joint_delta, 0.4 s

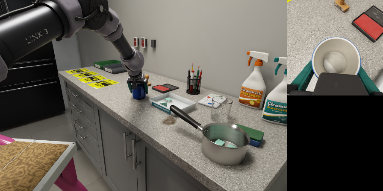R joints -71 63 8 65 0 23 -26, 423 751 36, 2 56 -83, 100 -4 0, 76. Camera 573 -203 395, -12 92 -37, 99 12 -2

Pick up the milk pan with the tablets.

R500500500499500501500504
